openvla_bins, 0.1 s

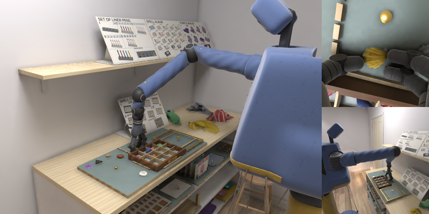R -147 269 1621, -4 95 30, 42 -26 87, 33, tips 0 -30 158, 15 28 160, -15 24 159. Base. Camera 772, 3 -95 -30

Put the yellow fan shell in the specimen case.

128 128 128 128 128 128 29 128 128 128 128 128 128 128 127 128 128 128 128
